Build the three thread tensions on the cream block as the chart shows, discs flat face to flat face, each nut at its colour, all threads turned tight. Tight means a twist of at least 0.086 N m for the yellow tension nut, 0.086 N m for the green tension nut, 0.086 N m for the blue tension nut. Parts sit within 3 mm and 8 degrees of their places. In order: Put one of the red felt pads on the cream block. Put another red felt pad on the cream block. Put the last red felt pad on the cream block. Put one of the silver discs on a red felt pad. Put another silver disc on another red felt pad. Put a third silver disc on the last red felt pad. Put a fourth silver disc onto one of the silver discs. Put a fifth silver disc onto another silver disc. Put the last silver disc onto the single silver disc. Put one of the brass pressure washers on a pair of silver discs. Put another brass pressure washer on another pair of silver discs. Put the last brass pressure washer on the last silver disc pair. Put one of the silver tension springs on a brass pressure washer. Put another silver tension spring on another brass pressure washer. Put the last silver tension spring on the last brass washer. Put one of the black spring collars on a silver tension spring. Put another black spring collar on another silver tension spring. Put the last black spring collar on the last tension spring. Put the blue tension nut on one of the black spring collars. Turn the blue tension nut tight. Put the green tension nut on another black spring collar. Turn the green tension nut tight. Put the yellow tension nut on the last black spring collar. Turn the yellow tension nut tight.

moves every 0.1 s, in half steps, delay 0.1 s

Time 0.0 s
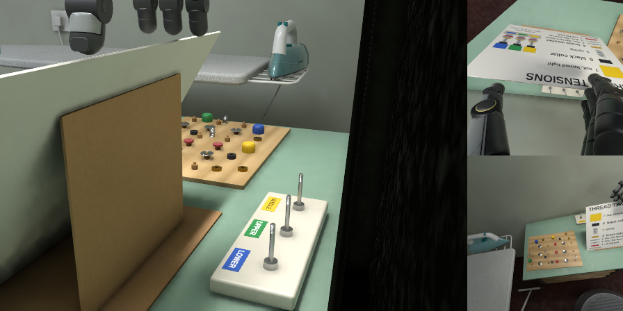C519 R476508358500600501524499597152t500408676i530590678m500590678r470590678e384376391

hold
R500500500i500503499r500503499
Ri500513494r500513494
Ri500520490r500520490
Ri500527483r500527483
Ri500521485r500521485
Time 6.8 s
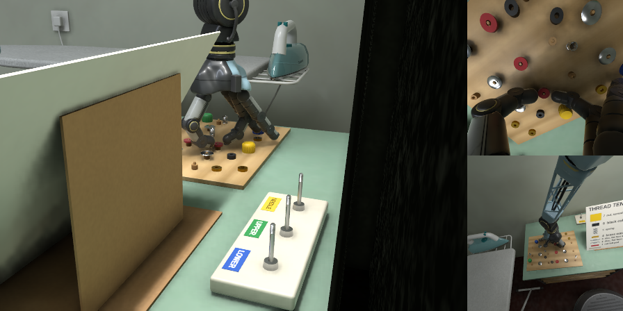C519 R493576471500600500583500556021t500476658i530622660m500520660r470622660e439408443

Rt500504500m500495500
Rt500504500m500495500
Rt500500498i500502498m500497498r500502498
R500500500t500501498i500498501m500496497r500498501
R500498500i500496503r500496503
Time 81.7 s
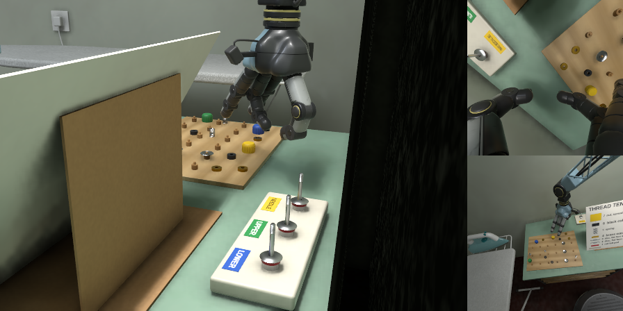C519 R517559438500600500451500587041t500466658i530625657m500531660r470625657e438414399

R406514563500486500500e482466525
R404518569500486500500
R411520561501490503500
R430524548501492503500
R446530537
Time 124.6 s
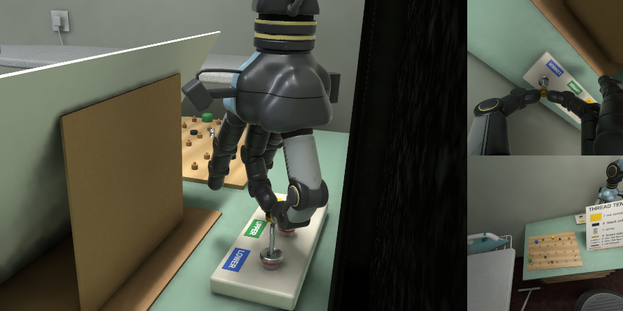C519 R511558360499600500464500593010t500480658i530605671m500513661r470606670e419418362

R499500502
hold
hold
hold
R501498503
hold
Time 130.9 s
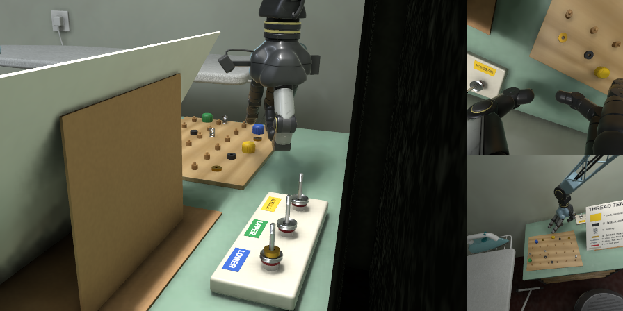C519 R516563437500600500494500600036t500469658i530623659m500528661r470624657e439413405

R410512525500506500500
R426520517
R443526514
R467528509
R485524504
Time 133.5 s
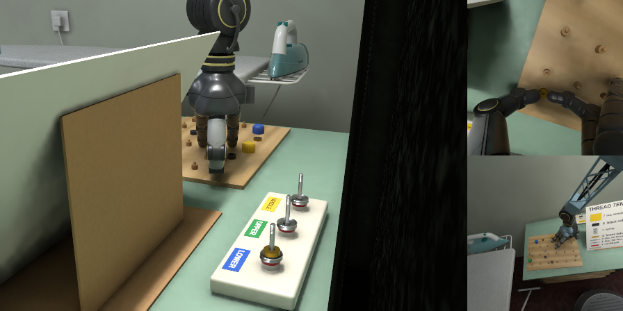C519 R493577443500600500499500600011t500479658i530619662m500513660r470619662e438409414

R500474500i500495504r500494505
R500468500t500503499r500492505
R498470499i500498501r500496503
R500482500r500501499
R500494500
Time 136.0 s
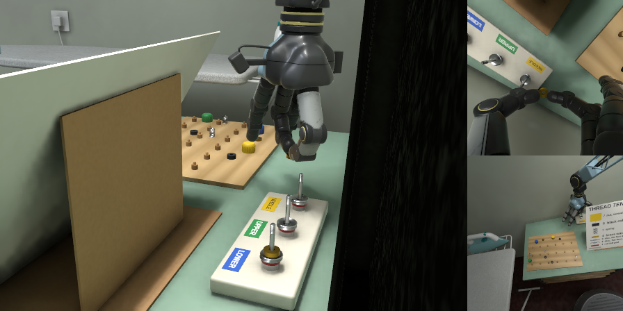C519 R521558405499600500474500597010t500479658i530606670m500513660r470609669e434416385

R481494401500488500500
R486498419500492500500
R489504442500496500500
R494512464498498499500
R497514481
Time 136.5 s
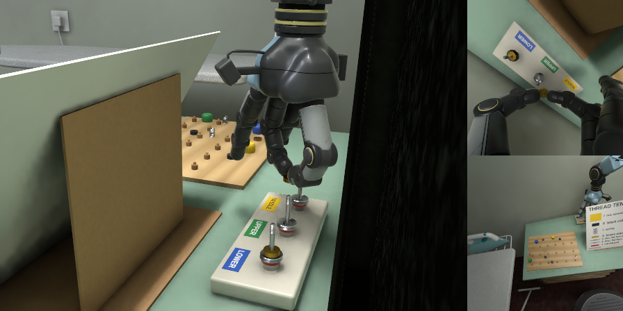C519 R518556382500600501465499594010t500479658i530606670m500513660r470609669e426416372

hold
R501500498500500500500
hold
hold
R499502502
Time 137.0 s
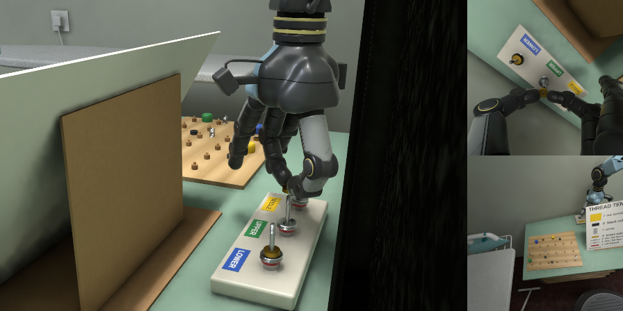C519 R517559379500600500464500593010t500479658i530606670m500513660r470609669e426417371

R500504500
R500506500
R500506500
R500504500
R500504500
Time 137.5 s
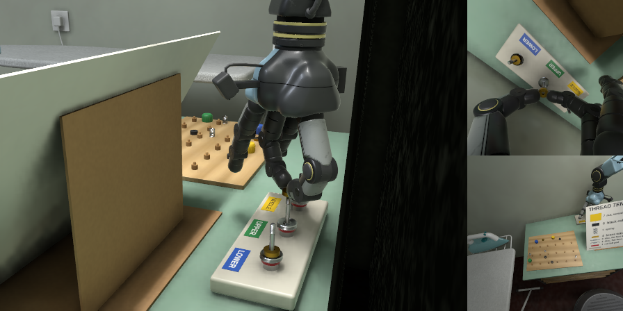C519 R517560379500600500464500593010t500479658i530606670m500513660r470609669e427418371

R500504500
R500504500
R500504500
R500506500
R500508500
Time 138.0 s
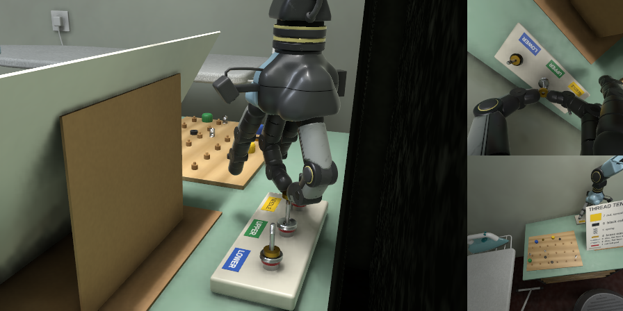C519 R517561379500600500464500593010t500479658i530606670m500513660r470609669e427418371

R500508500
R500510500
R498512499
R498512499
R500510500
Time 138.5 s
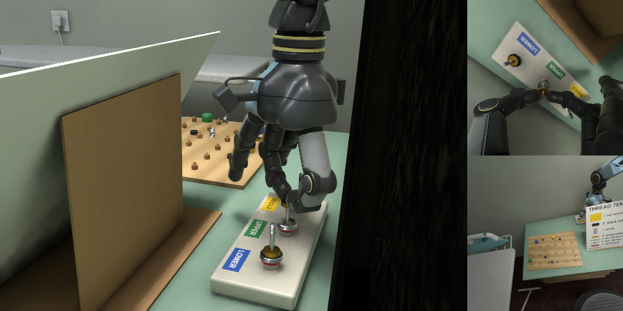C519 R517564379500600500464500593010t500479658i530606670m500512660r470609669e428420371

R500510500
R500512500
R500512500
R500510500
R500510500
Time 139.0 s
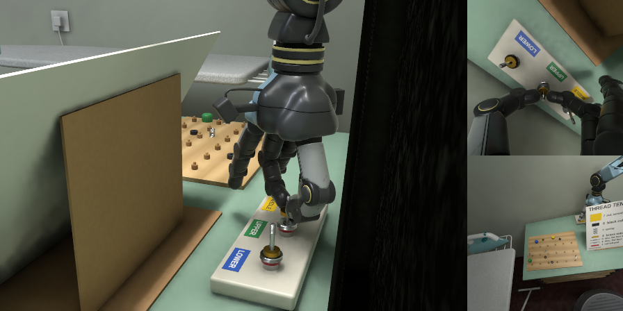C519 R517567379500600500464500593010t500479658i530606670m500512660r470609669e429422371

R500512500
R500510500
R500508500
hold
R500502500
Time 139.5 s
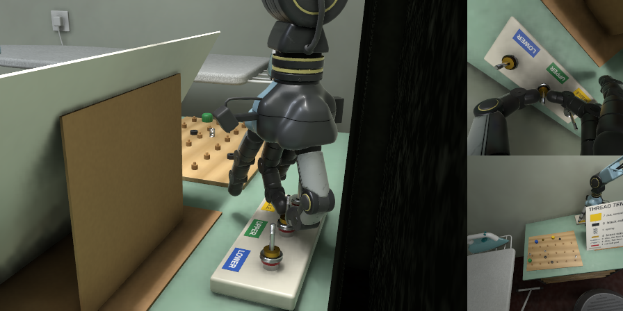C519 R517569379500600500464500593010t500479658i530606670m500512660r470609669e430423370

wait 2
Rt500502500m500497499r500502498
R500498500t500499500m500499500r500501500
R500496500m500501500
R499494502r500502499
R499480502t500498500m500502500r500501500
R499464502t500496500i500508495m500507500r500506495
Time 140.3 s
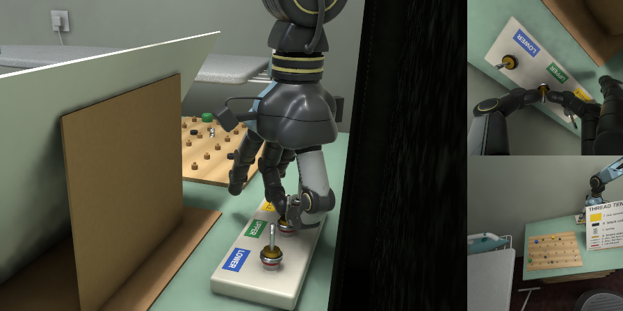C519 R517569379500600500464500593011t500479658i530606670m500513660r470609669e430423371

R501448507t500494500i500513492m500509500r500510492e482474501
R503442517t500492500i500513491m500511500r500506495
R508452541t500492500i500510492m500510500r500506495
R514468572r500511490
R522488602499506502500t500498500i500504496
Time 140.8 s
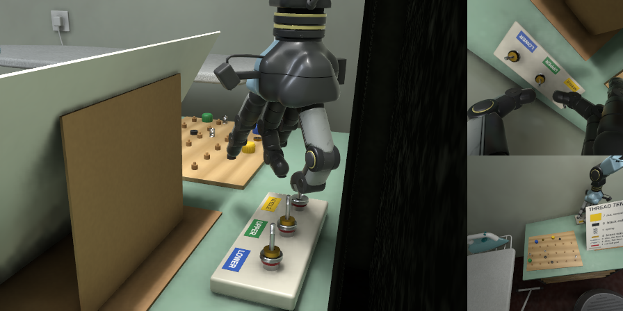C519 R518557383500600500464500593031t500471658i530620661m500525660r470612667e427416373

R525502621499514502500
R525512630500524500500t500501500r500508493
R524514631501532498500i500501499r500509492
R524514633500540500500r500505496
R523512635500546500500r500504496
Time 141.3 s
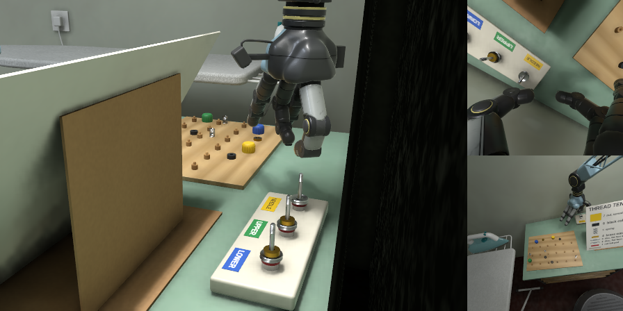C519 R524557414500600500480500598036t500469658i530624657m500528660r470621660e436415391

R516514634500550500500r500501499
R510514634501552498500
R503514635501554498500
R495512634501552498500
R481512625500548500500
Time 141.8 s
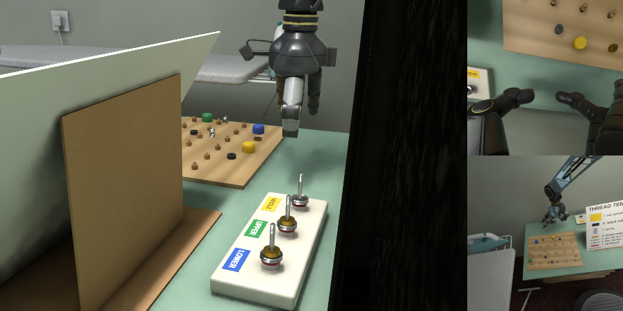C519 R527561450500600500527500596036t500469658i530624657m500528660r470625657e445417417

R470510616500542500500
R461512607501536498500
R458516599501530498500
R462522579500520500500e499504552
R471528559500512500500
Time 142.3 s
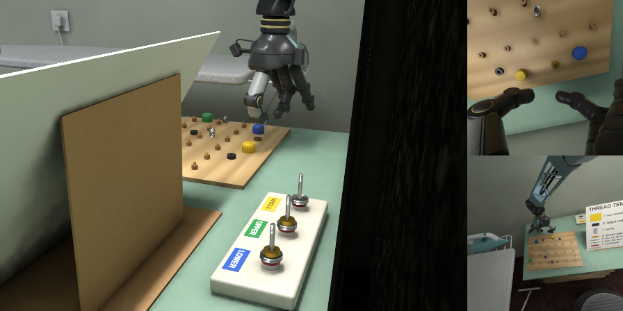C519 R520564477500600500559500581036t500469658i530624657m500528660r470625657e444415440

R483530532500508500500
R493526516
R498514505
R500504500
hold
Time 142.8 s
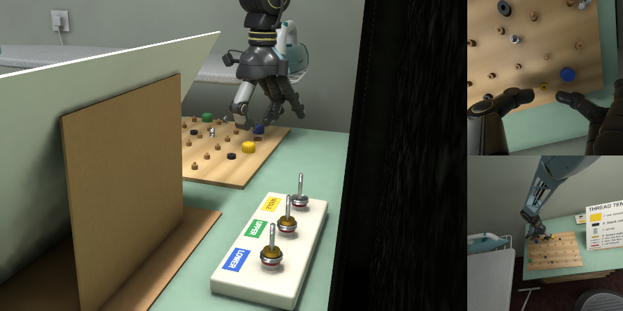C519 R515571489500600499566501575036t500469658i530624657m500528660r470625657e446418447

hold
R500510500t500502500m500498500
R500520500t500505500m500495500
R500526500m500495500
R500524500t500504500m500495500
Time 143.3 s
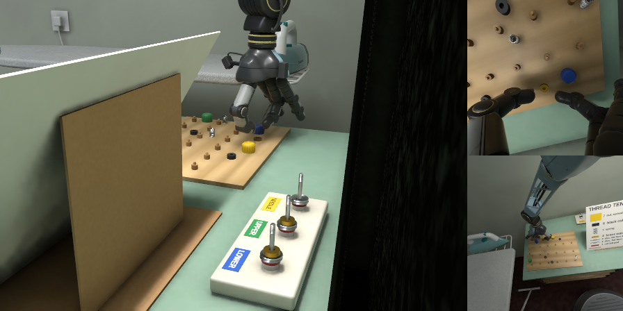C519 R515573489500600500566500575032t500471658i530624657m500527660r470625657e447420447

R500518500t500503500m500495500
R500510500t500503500m500495500
Rt500503500m500495500
Rt500504500m500495500
Rt500504500m500495500
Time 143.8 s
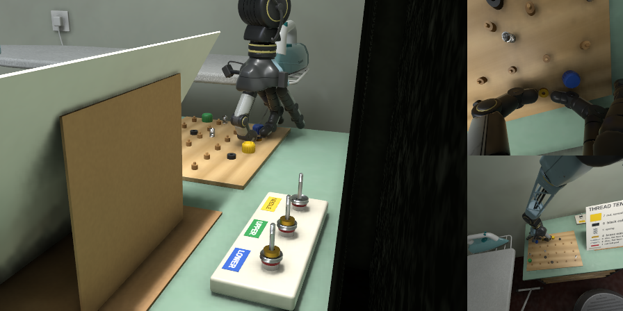C519 R515577489500600500566501575019t500476658i530624657m500519660r470625657e448422448

Rt500504500m500495500
Rt500505499m500495499
Rt500505499m500495500
Rt500501499m500498499
Rt500501498i500496503m500495497r500496503
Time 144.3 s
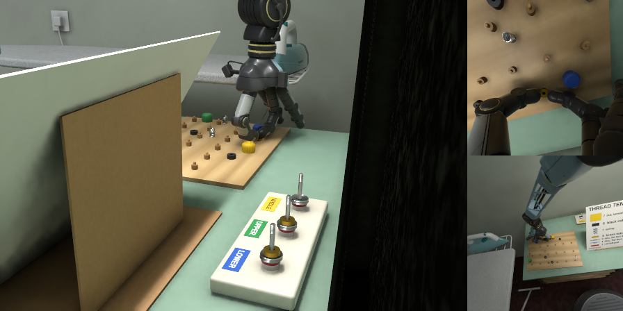C519 R515577489500600500566500575010t500480659i530624657m500514661r470625657e448422448

R500498500i500494505r500493506
R501492498t500504498i500494505m500494497r500493506
R501480498i500494505m500495498r500492506
R500472500i500494505r500492506
R500468500i500493505r500494504
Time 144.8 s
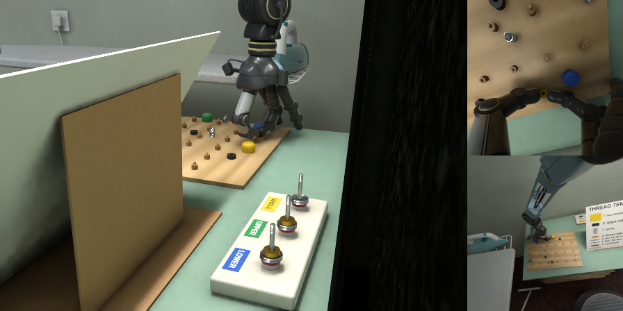C519 R515575489500600500566501575009t500480659i530617662m500513660r470617664e447421448

R498472499i500492505r500494504
R498482499i500492505m500494497
Rt500503498r500496503
hold
hold
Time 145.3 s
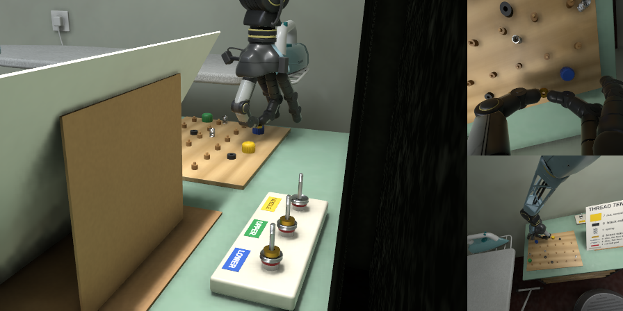C519 R515570489500600500566500575009t500480659i530607670m500513661r470608670e445418447

Rr500500499
R501496498
R501486494r500500499
R503474484r500499501
R507468459502492501500
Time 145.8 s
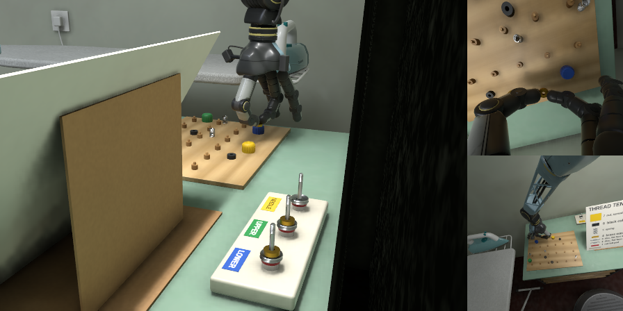C519 R515568488500600500566500575009t500480659i530606670m500513661r470606670e445417446

R510470434502482501500
R514476405500470500500
R516482391500458500500
R518488381499450502500
R518488377499444502500
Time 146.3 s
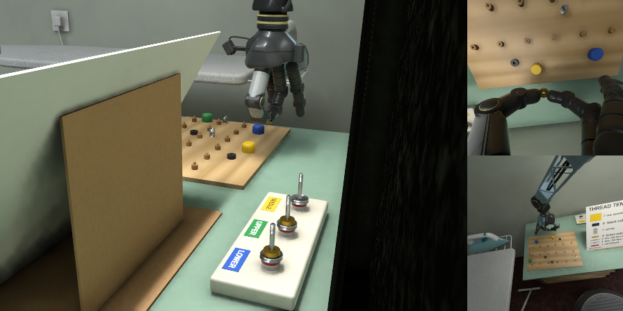C519 R519561466500600500544500590009t500480659i530606670m500513661r470605671e443413431

R515488378500440500500
R514488377500438500500
R510490375500440500500
R507490376500444500500
R505488377500450500500
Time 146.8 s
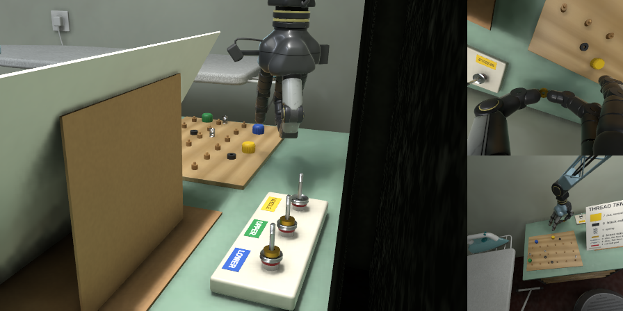C519 R522558434500600500490500600009t500480659i530606670m500513661r470605671e440414405

R505488382500458500500
R503492392499474502500
R501496404499490502500e481512443
R502500422500498500500e486512454
R501504439e491510467
